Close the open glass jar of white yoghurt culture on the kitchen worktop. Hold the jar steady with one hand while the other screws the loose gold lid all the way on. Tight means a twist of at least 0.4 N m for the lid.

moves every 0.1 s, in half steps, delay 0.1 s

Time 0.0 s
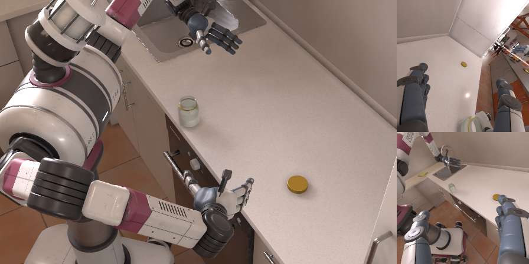C545 R503763471507542591596521483126t500425645i523574647m500574647r477574647e434694413 L508788633562528427439458432126t500576645i523426647m500426647r477426647e470703636

hold
Le507502495
Le522508487
Le530512480
R499502506 L503502495t500495500i500505500m500505500r500505500e525508481
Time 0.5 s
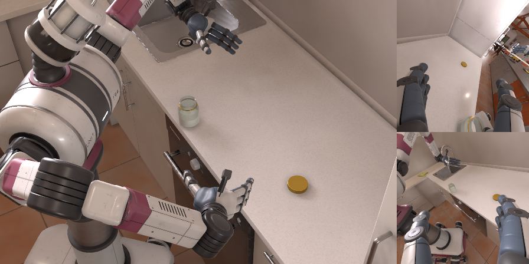C545 R503763471507542591596521483126t500425645i523574647m500574647r477574647e434694413 L508788633562528427439458432126t500576645i523426647m500426647r477426647e473704633

R491512527 L515504474507502499500t500488500i500512500m500512500r500512500e515492479
R482524554501502498500 L527508451514504498500t500488500i500512500m500512500r500512500e515478465
R474540579502502496500 L542512425521506497500t500490500i500511500m500511500r500511500e522468444
R469548597503502495500 L554516406529508497500t500493500i500504500m500504500r500504500
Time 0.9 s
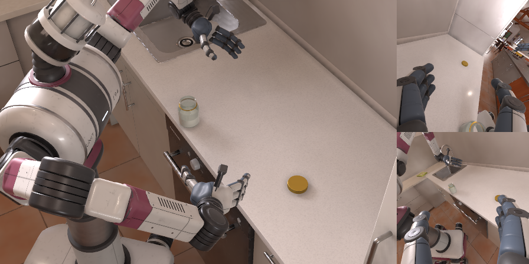C545 R499768481508541591596520482126t500425645i523574647m500574647r477574647e435694413 L513789623561534428437466430107t500564645i523439647m500439647r477439647e478701626

R466552604504504497500 L560518398531508496500t500494500i500504500m500504500r500504500
R465552605504504497500 L558518399532510498500t500501501i500502500m500502500r500502500
R464552607503504495500 L555520400532512498500t500489502i500509501m500509501r500509501
R467554606503504495500 L558522399533514497500t500498499i500502500m500502500r500502500
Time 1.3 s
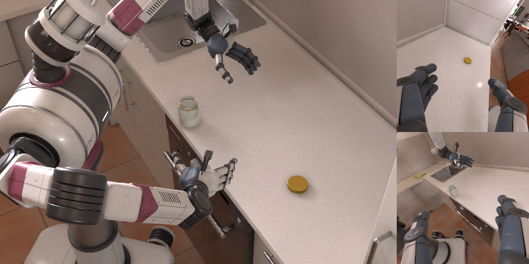C545 R492779504511539592596518480126t500425645i523574647m500574647r477574647e442702413 L526794602556549433431483430098t500560646i523444647m500444647r477444647e484694606

R467554605503504495500 L558522399535514497500t500497499i500501500m500501500r500501500
R469552601503504495500e551622483 L556522403534516499500t500486499i500507500m500507500r500507500
R472546587504504496500e541638480 L547520416530514499500t500502499i500499499m500499499r500499499
R477540573504504497500e524660474 L539520432525514499500
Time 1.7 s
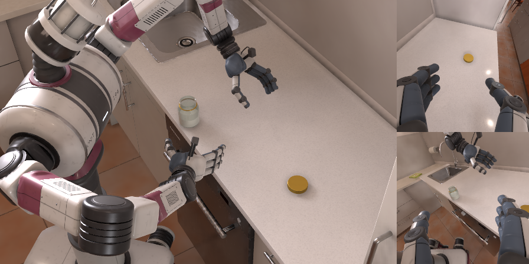C545 R486790525515536592597515479126t500425645i523574647m500574647r477574647e452725410 L538799582550563441423501436084t500551646i523449647m500449647r477449647e488693583

R477536569502504496500e507696477 L535518439525514499500t500507499e502504456
R477540571503504495500e496714500 L539522432527516500500i500497500m500497500r500497500e499512412
R478544574504504496500e490702529 L542522425531518500500
R479550581504506496500e489682557 L547530416535524502500
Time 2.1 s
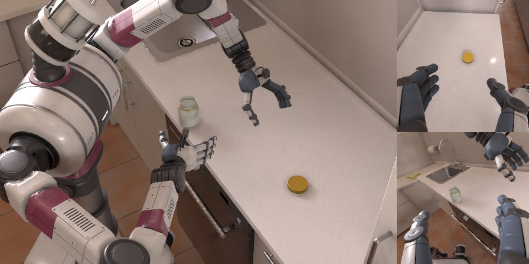C545 R480799541517535592597513477126t500425645i523574647m500574647r477574647e453766410 L546804567543575449416512447095t500557645i523444647m500444647r477444647e489696564

R477554594505508494500e485666580 L551536412538530504500
R475560604505508494500e475656595 L551546412544536506500e498544416
R475566604506508492500 L552550410547540508500e505550437
R476568602505510491500 L549552417546544510500e511564447
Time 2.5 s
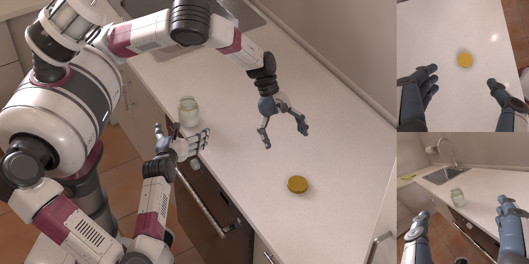C545 R475811561523530593596509474126t500425645i523574647m500574647r477574647e449797429 L557814549527590466405520476096t500557645i523444647m500444647r477444647e489705547

R476572600505510491500 L541556431545548514500e515584447
R481574596507510490500 L531558448542548514500e520590461
R485574584507510490500 L521556463537544516500e522586482
R488568568505510491500 L514546480530538515500e524578496
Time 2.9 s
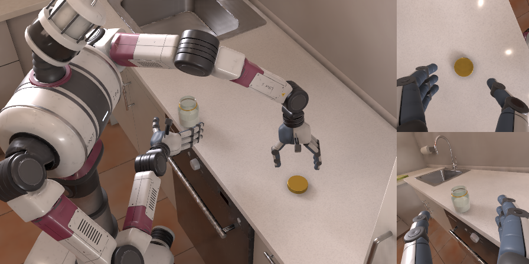C545 R471824579530525592595504468126t500425645i523574647m500574647r477574647e440813445 L563825538510599486401512511096t500557645i523444647m500444647r477444647e492719539

R496556547505508491500 L508534493522528513500e518564500
R502540528504506493500 L504522497513518509500e509542500
R501520512 L501512498507508504500
hold
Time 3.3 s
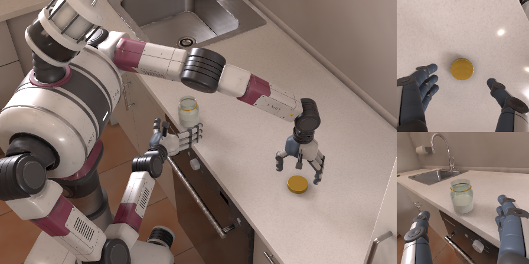C545 R471834588535521591593500464126t500425645i523574647m500574647r477574647e427823458 L564832536500600500404500530096t500557645i523444647m500444647r477444647e495734538

hold
hold
R508506520t500507500i500493500m500493500r500493500 L502520501t500490500i500508500m500508500r500508500
R517512542t500512500i500488500m500488500r500488500 L504542500t500486500i500512500m500512500r500512500
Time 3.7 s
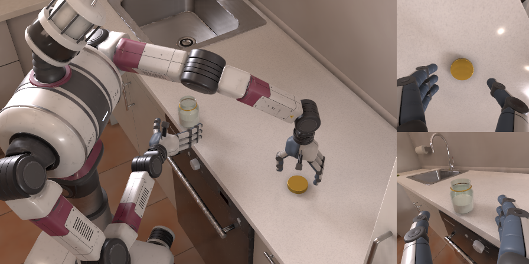C545 R471834588536521591593500464126t500425645i523573647m500573647r477573647e427823459 L564832536500600500404500530095t500557645i523444647m500444647r477444647e495734538

R525518562t500511500i500489500m500489500r500489500 L504560502i500512500m500512500r500512500
R528518568t500509499i500490499m500490499r500490499 L504560502t500493500i500512500m500512500r500512500
R525516562t500507499i500489499m500489499r500489499 L502546501i500512500m500512500r500512500
R519512547t500506500i500489500m500489500r500489500 L500526500t500497500i500512500m500512500r500512500
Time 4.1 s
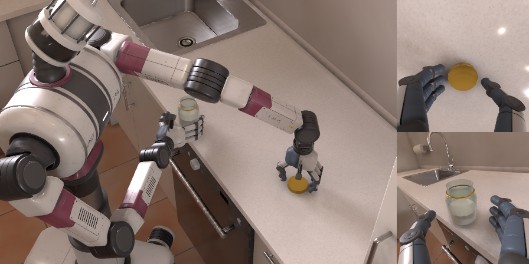C545 R476838603535521591593500464101t500439645i523557647m500557647r477557647e431821474 L565844537500600501405500530067t500545645i523460647m500460647r477460647e497745540

R512506530t500506500i500488500m500488500r500488500 L500510500t500494500i500505500m500505500r500505500
R506504519t500507500i500487500m500487500r500487500 Lt500492500i500505500m500505500r500505500
R504502509t500508500i500488500m500488500r500488500 Lt500495500i500503500
Rt500509500i500495500m500495500r500495500 Lt500483497i500510498m500511498r500509498
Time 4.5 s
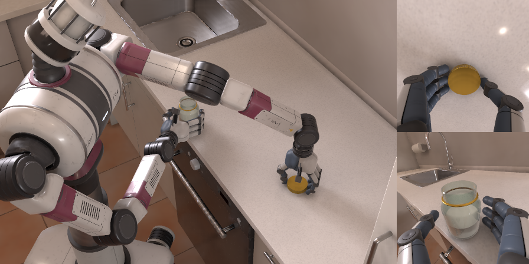C545 R478839608535521591593500464082t500444645i523544646m500544646r477544646e432819479 L565845537501600500404500530059t500541645i523465647m500465647r477467647e497745540

Rt500510499i500495500m500495500r500495500 Lt500471492i500516496m500518496r500515496
Rt500510500 Lt500468490i500516496m500521495r500515496
Rt500511500 Lt500467490i500515497m500526494r500516496
Rt500505500i500496500m500496500r500496500 L497500501t500472493i500513498m500524495r500514497
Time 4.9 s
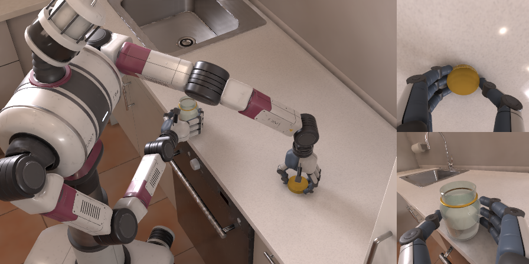C545 R478839608535521591593500464068t500453645i523539647m500539647r477539647e432819480 L565845537501600500404500530055t500538644i523472645m500464646r477472645e497745540

Rt500519498i500489499m500489499r500489499 L497482501t500475494i500511498m500522496r500512498
Rt500531493i500482497m500482497r500482497 L493458505t500477495i500510498r500511498e496454498
Rt500534493i500482497m500482497r500482497 L479430519500492500500t500479495i500509498m500521496r500510498e485418490
Rt500536491i500479496m500479496r500479496 L463412533500482500500t500480496i500508498m500520496e476392490
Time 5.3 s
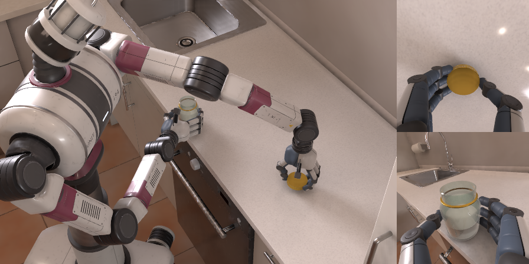C545 R478839608535521591593500464065t500455645i523537647m500538647r477538647e432819480 L564840538500600500404500529056t500538645i523472646m500465647r477472646e497741540

Rt500534492i500480496m500480496r500480496 L447416547499476502500t500481496m500519496r500509498e472386502
Rt500532493i500481497m500481497r500481497 L433430558499476502500i500507499e468394506
Rt500531494i500482497m500482497r500482497 L424448567501478503500r500508499e465408507
Rt500530494i500483497 L419458571502480501500e467418512
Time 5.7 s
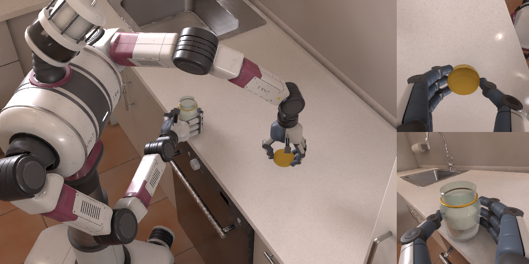C545 R478839608535521591593500464065t500455645i523537647m500537647r477537647e432819479 L549822550501600500401501511056t500539645i523472646m500465647r477473646e489713540

Rt500529494m500483497r500483497 L417468572502482501500e470428519
L415476576501482503500e474436525
Rt500528495i500484497 L415482576501482503500e477446524
Rr500484497 L415486576501482503500t500482497m500518497r500508498e479452528
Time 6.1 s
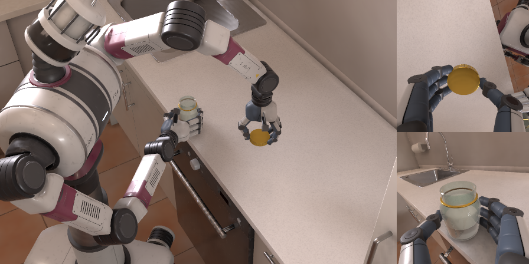C545 R478839608535521591593500464065t500455645i523537647m500537647r477537647e432819479 L532817565501600500400501498056t500539645i523472646m500465647r477473646e483698545

L412488577501484503500
L414492578500484500500
L414496578500482500500i500506499e490458564
L415498576501482503500e492462574
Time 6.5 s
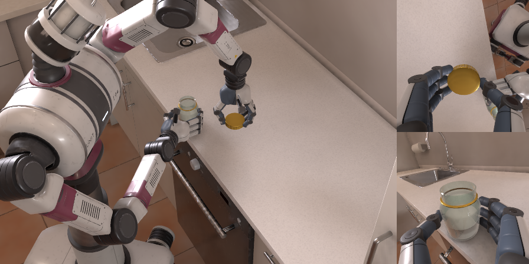C545 R478839608535521591593500464065t500455645i523537647m500537647r477537647e432819480 L515815579501600500401501487056t500539645i523473646m500465647r477473646e480691552

L415500576501484503500
L415502576502484501500
L416504578502480501500
L417506575502480501500e482482616
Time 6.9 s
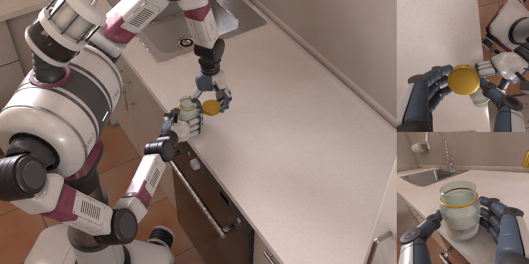C545 R478839608535521591593500464065t500455645i523537646m500537647r477537647e432819479 L497815595501600500403501475056t500539645i523473646m500465647r477473646e478683571

L426510566502480501500e477488616
L438512556502480501500e478498601
L455512540501478503500e485504575
L471512526501480503500e490506551
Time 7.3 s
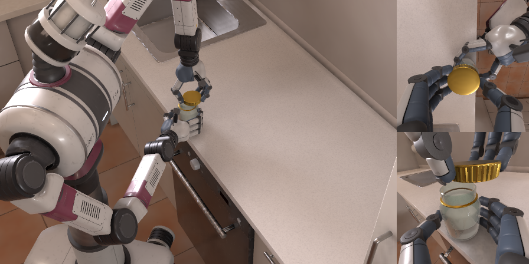C545 R478839608535521591593500464065t500455645i523537646m500537647r477537647e432819479 L482817608501600500408500460056t500539645i523473646m500465647r477473646e473680596

L487508513502486501500e497506523
Le500502504
hold
hold
